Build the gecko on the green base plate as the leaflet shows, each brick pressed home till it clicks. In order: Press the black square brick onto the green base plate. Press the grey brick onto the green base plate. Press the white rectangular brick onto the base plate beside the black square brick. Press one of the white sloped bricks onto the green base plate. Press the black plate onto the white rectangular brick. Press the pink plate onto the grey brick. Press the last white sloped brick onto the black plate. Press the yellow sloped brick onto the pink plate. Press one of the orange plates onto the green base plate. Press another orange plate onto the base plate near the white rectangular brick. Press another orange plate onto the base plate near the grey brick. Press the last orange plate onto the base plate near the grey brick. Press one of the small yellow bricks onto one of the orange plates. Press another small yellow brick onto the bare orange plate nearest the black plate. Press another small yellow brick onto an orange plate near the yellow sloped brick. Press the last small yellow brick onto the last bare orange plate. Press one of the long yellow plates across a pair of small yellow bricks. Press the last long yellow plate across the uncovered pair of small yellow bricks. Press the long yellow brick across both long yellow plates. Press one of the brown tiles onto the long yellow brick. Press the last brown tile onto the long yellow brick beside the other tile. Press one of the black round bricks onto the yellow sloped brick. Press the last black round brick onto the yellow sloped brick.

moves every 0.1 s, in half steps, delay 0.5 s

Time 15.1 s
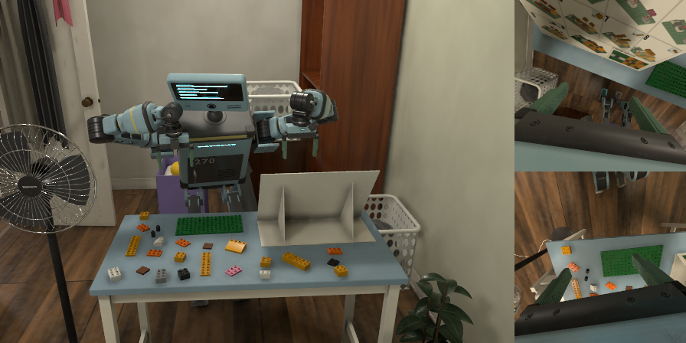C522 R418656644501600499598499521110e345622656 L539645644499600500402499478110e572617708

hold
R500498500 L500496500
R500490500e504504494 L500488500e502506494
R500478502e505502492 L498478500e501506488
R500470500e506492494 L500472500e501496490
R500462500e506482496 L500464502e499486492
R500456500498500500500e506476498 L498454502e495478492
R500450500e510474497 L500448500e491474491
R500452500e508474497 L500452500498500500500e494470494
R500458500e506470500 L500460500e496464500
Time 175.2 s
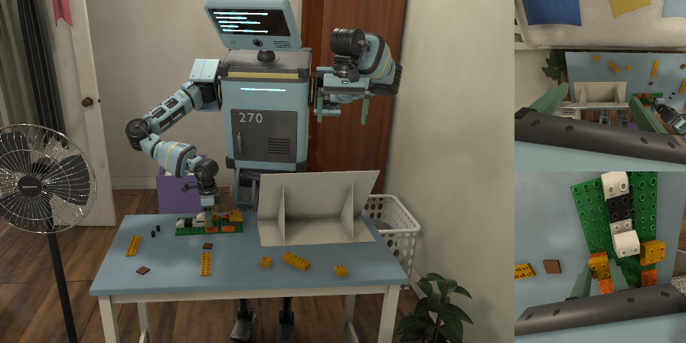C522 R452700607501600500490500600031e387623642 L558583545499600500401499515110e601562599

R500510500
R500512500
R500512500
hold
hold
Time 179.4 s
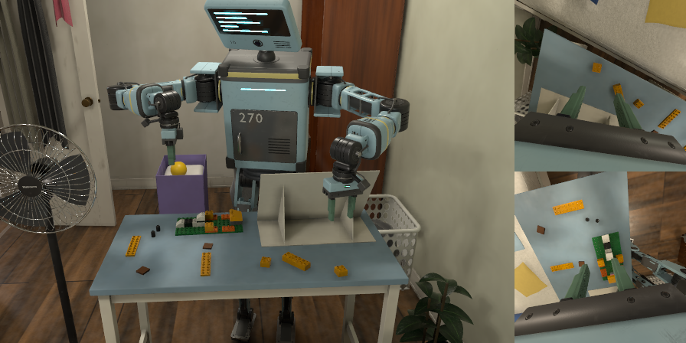C522 R418634611501600499490502599041e364589668 L563664542500600500406500467053e611595600

L504556498498500501500
L501540502
L501520502
L498506501
hold
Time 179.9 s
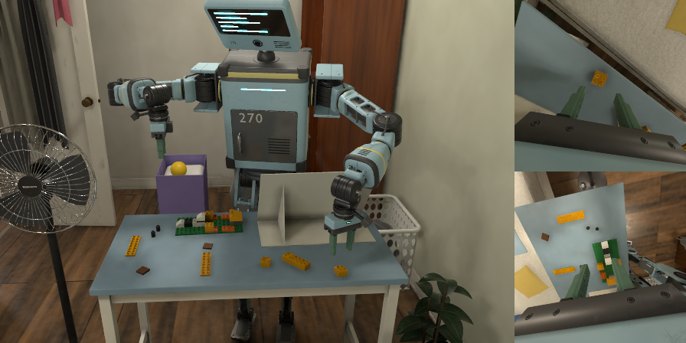C522 R413633612500600499490501600041e364589671 L565692542500600500411500455053e605608599

L500500500
L500500500500502500500
L502502499500512500500
L504504498500524500500
L504512498500522500500
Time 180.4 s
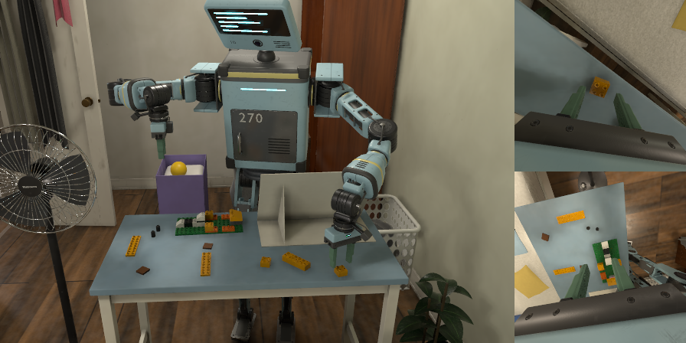C522 R413633612500600499490501600041e364589671 L565699542500600500411500455053e604611600

L502520499500512500500
L503524501
L502522499
L500520500
L498516501
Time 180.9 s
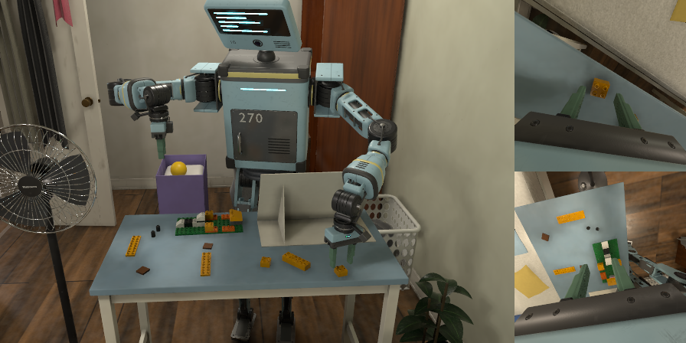C522 R413632612500600499490501600041e364589671 L566700541500600500406500466053e604612600

L500510500
hold
hold
L500500500500502500460
L500500500500502500460
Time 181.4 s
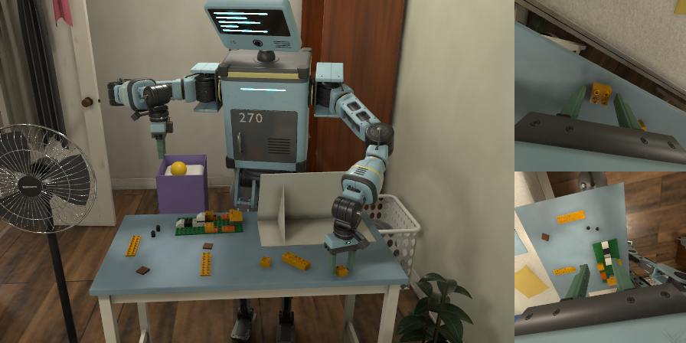C522 R413633612500600499490501600041e364589671 L566705542500600500405500468053e602614600

L500500500500500500460
L500500500500500500467
hold
hold
L484482503
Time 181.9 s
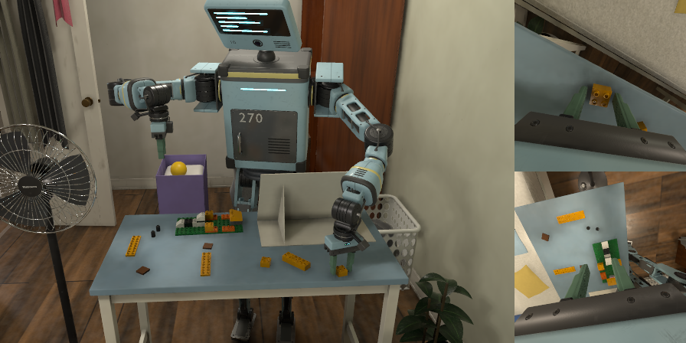C522 R413633612500600499490501600041e364589671 L566706541500600500405500468033e601615600

L462462509
L432456514499502498500e487474486
L410462520500504500500e468478479
L397464521500504500500
R499500498 L395464520500504500500
L396466522500504500500
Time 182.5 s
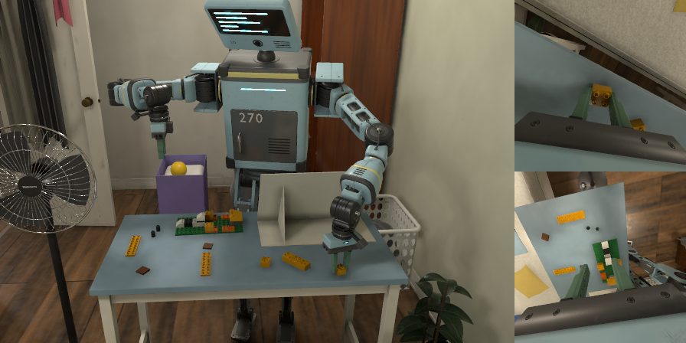C522 R413633612500600499490501600041e364589671 L564704542500600500405500468031e601615600

L396464522500504500500e441488481
L396464522500504500500e436484481
L397466521500504500500e432488485
L397466521501504502500e429490489
L396462522501504502500
